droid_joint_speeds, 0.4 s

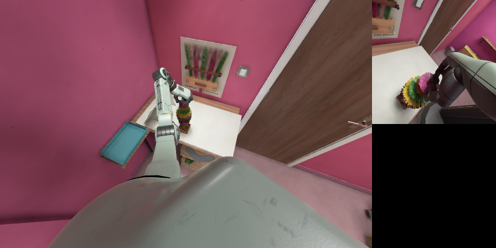R joints 40 47 66 -41 -114 83, 497 -515 362, 0 -1 -100, -77 -64 0, 10, tips 23 35 129, 24 75 130, 8 54 75, -13 52 68. Torso joints 828. Base. Head -49 55. Camera 77 -54 997, 38 -43 -82, -75 -66 0

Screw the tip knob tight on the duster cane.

[0.00, 0.00, 0.00, 0.00, 0.00, 0.00, 0.89, -0.002, -0.017, 0.006, -0.003, 0.025, 0.007, 0.000, 0.000, 0.000, 0.000, 0.000, 0.000, 0.000, 0.000, 0.000, 0.000, 0.00, 0.00]
